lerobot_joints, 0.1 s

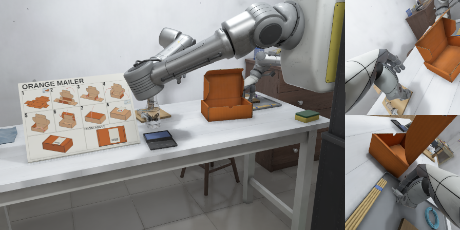R joints 47 31 -45 78 83 -70 -53, 663 -103 770, 0 -1 -100, -3 100 -1, 8, tips 16 35 135, 25 62 136, 6 59 135, -11 59 131. L joints 25 62 -23 125 56 -63 21, 604 290 962, 12 -7 -99, -84 52 -14, 59, tips 12 -13 134, 25 -88 135, 7 -88 135, -12 -89 131. Torso joints 719. Base. Camera -699 803 1263, 89 -32 -32, -35 -94 -3
{"right_j1.pos": 47.4, "right_j2.pos": 31.2, "right_j3.pos": -45.5, "right_j4.pos": 78.4, "right_j5.pos": 83.1, "right_j6.pos": -69.9, "right_j7.pos": -53.4, "right_grip.pos": 8, "right_thumb_x.pos": 16.0, "right_thumb_y.pos": 35.5, "right_thumb_z.pos": 134.6, "right_index_x.pos": 25.0, "right_index_y.pos": 61.7, "right_index_z.pos": 135.5, "right_middle_x.pos": 6.3, "right_middle_y.pos": 58.7, "right_middle_z.pos": 134.9, "right_ring_x.pos": -11.3, "right_ring_y.pos": 58.9, "right_ring_z.pos": 131.3, "left_j1.pos": 24.7, "left_j2.pos": 62.3, "left_j3.pos": -23.1, "left_j4.pos": 125.4, "left_j5.pos": 56.2, "left_j6.pos": -63.3, "left_j7.pos": 21.1, "left_grip.pos": 56, "left_thumb_x.pos": 12.5, "left_thumb_y.pos": -13.2, "left_thumb_z.pos": 133.8, "left_index_x.pos": 24.7, "left_index_y.pos": -88.0, "left_index_z.pos": 135.1, "left_middle_x.pos": 6.7, "left_middle_y.pos": -88.0, "left_middle_z.pos": 135.1, "left_ring_x.pos": -11.5, "left_ring_y.pos": -89.0, "left_ring_z.pos": 131.2, "t1.pos": 718.6, "forward.pos": 0.0, "left.pos": 0.0, "turn_left.pos": 0.0}

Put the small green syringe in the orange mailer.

{"right_j1.pos": 47.4, "right_j2.pos": 31.6, "right_j3.pos": -45.3, "right_j4.pos": 79.5, "right_j5.pos": 83.1, "right_j6.pos": -70.2, "right_j7.pos": -52.7, "right_grip.pos": 0, "right_thumb_x.pos": 18.3, "right_thumb_y.pos": 56.1, "right_thumb_z.pos": 128.0, "right_index_x.pos": 22.9, "right_index_y.pos": 51.6, "right_index_z.pos": 132.4, "right_middle_x.pos": 5.8, "right_middle_y.pos": 54.5, "right_middle_z.pos": 133.1, "right_ring_x.pos": -11.2, "right_ring_y.pos": 55.7, "right_ring_z.pos": 130.3, "left_j1.pos": 24.7, "left_j2.pos": 62.3, "left_j3.pos": -23.1, "left_j4.pos": 125.4, "left_j5.pos": 56.2, "left_j6.pos": -63.3, "left_j7.pos": 21.1, "left_grip.pos": 56, "left_thumb_x.pos": 12.1, "left_thumb_y.pos": -13.2, "left_thumb_z.pos": 133.8, "left_index_x.pos": 24.6, "left_index_y.pos": -87.8, "left_index_z.pos": 135.4, "left_middle_x.pos": 5.9, "left_middle_y.pos": -87.9, "left_middle_z.pos": 135.1, "left_ring_x.pos": -11.5, "left_ring_y.pos": -88.9, "left_ring_z.pos": 131.2, "t1.pos": 718.6, "forward.pos": 0.2, "left.pos": -0.2, "turn_left.pos": 0.0}
